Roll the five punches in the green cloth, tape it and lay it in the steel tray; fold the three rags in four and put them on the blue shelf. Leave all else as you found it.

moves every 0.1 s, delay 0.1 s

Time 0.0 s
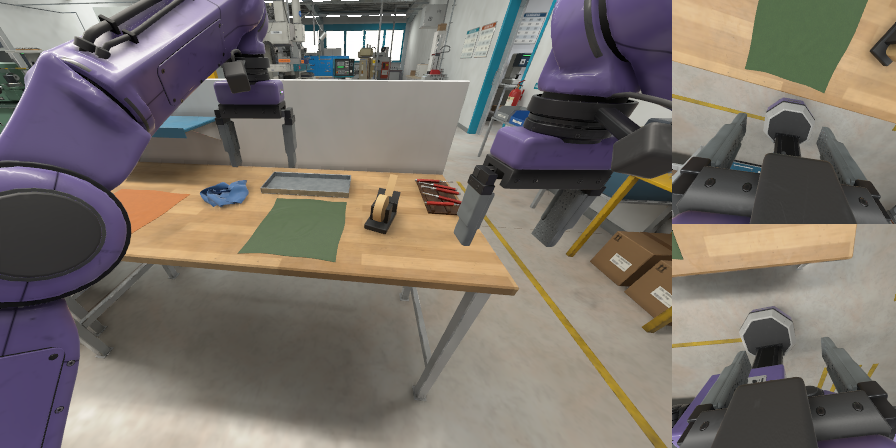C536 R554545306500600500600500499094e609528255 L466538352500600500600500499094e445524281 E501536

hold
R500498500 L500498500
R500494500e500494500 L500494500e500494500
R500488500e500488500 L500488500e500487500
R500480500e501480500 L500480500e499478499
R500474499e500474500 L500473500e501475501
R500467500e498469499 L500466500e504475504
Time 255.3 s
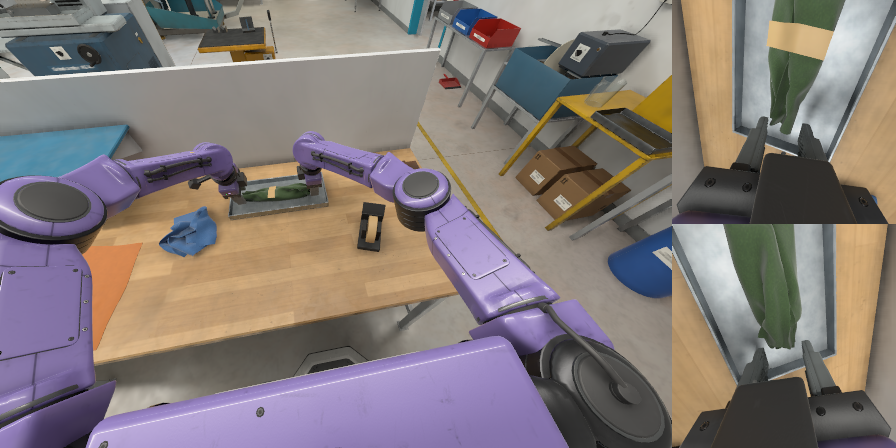C555 R480642392494595529482470594046e541573317 L417642380494596529517529406042e408553289 E490555

R503463468498500500500e533469507 L499463471498500499500
R499466453496500499500e533470504 L502467461496500499500
R496471441495500499500 L505471452495500499500
R494473435495500499500 L507475447495500499500e481465467
R494476433494500499500 L507476445495500499500e481468466
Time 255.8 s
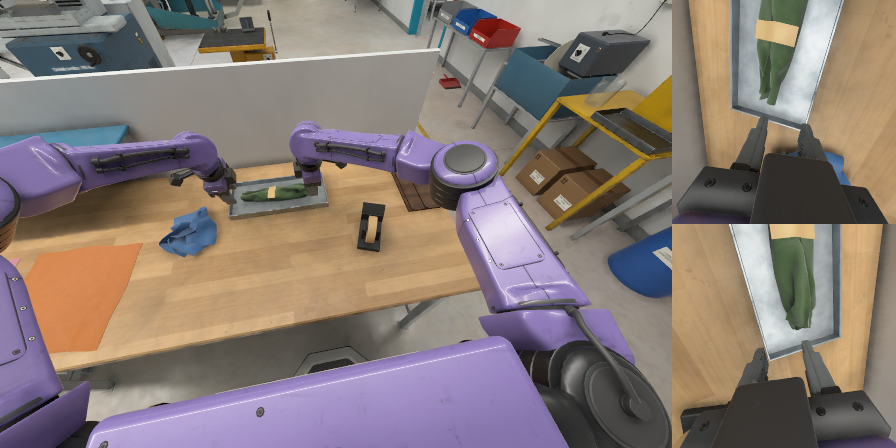C555 R480629375495596526482474595046e554561319 L418629366495597526518526405042e402539279 E490555

R494477432494500499500 L507477445494500499500
R494477431494500499500 L507477445494500499500
R494478433494500499500e509473493 L507478446494500499500
R496481442495500498500e506479494 L506482453495500499500
R497485455 L505486464496500499500
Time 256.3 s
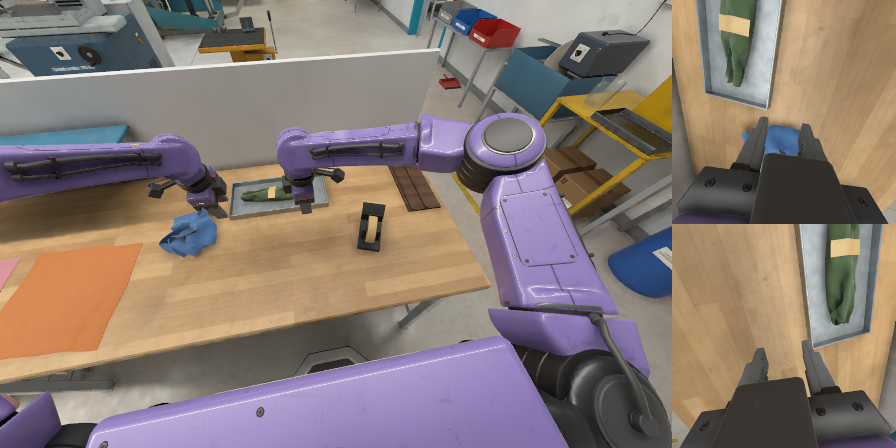C555 R477620348496598519482481596046e559550317 L421620344497598519518520404042e396528266 E490555

R498491472497500499500 L503491477
R498496486
hold
hold
hold
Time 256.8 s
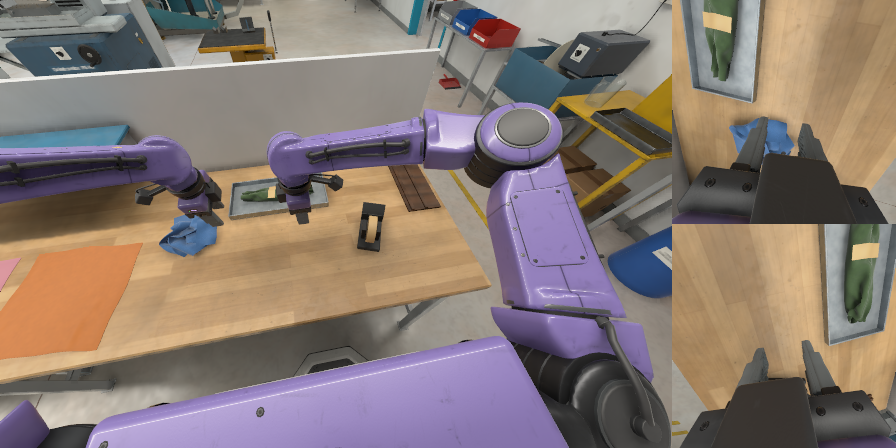C555 R477618343497598517482483597046e559547316 L421618340497598517518518403042e394525261 E490555

hold
hold
R497505509503500500460
R494510519507500501460
R491518532511500502462
R488523542515500503500e487518505
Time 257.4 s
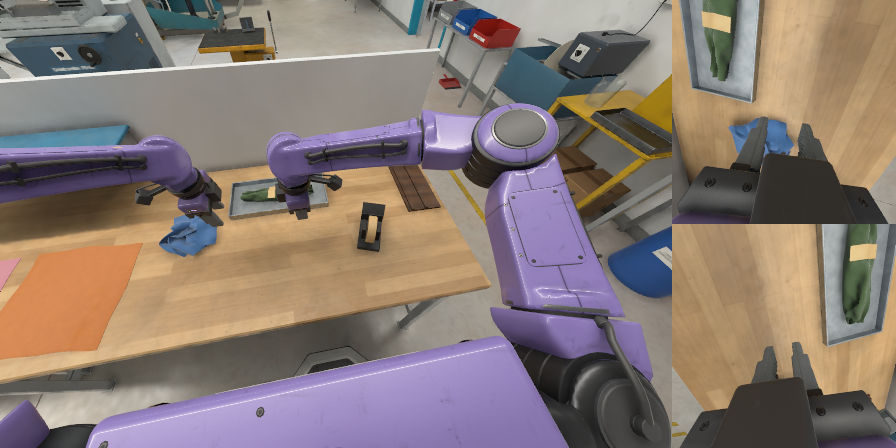C555 R476620346496598521482479596002e557549317 L421618340497598517518518403042e394525261 E490555

R486527549517500503500
R485529552519499503500
R485529553519499504500
R485529552520499504500e480526503
R486531550519499504500e480528502
